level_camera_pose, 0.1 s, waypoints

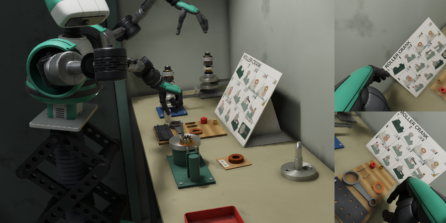R -24 528 1564, 2 100 1, 92 -2 40, 7, tips 15 31 124, 15 62 125, 7 44 74, -10 41 66, -22 39 59. L 82 276 1860, 0 100 -1, -99 0 11, 96, tips 15 12 123, 21 -106 124, 4 -106 125, -13 -107 122, -28 -104 102. Base. Camera 660, -3 32 95, 100 8 0
R494632641502600501592498540007t500500500i500500500m500500500r500500500l500500500 L520569715500600499401500511096t500500500i500500500m500500500r500500500l500500500 B500500500

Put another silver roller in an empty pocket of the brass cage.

R488644664502600502576497565008 L521569715500600500400500510096
